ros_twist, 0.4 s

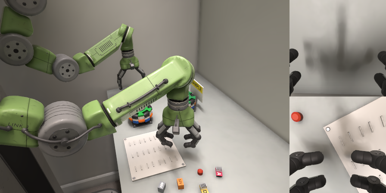R 464 -122 56, 0 0 -100, -91 43 0, 33, tips 19 -25 130, 18 25 131, -18 24 130, -18 -24 131. L 396 336 75, 0 0 -100, -100 0 0, 113, tips 18 65 147, 18 -65 147, -18 -65 147, -18 65 146. Base. Camera 293 -544 513, 15 85 -51, 97 -24 -10

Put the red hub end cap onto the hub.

right_twist: {linear: {x: 0.039, y: -0.113, z: -0.038}, angular: {x: 0.00, y: 0.00, z: 1.33}}
right_gripper: {position: 0.033}
right_thumb: {thumb_x: 0.000, thumb_y: 0.000, thumb_z: 0.000}
right_index: {index_x: 0.000, index_y: 0.000, index_z: 0.000}
right_middle: {middle_x: 0.000, middle_y: 0.000, middle_z: 0.000}
right_ring: {ring_x: 0.000, ring_y: 0.000, ring_z: 0.000}
left_twist: {linear: {x: 0.000, y: -0.001, z: 0.000}, angular: {x: 0.00, y: 0.00, z: 0.00}}
left_gripper: {position: 0.114}
left_thumb: {thumb_x: 0.000, thumb_y: 0.000, thumb_z: 0.000}
left_index: {index_x: 0.000, index_y: 0.000, index_z: 0.000}
left_middle: {middle_x: 0.000, middle_y: 0.000, middle_z: 0.000}
left_ring: {ring_x: 0.000, ring_y: 0.000, ring_z: 0.000}
cmd_vel: {linear: {x: 0.000, y: 0.000}, angular: {z: 0.000}}
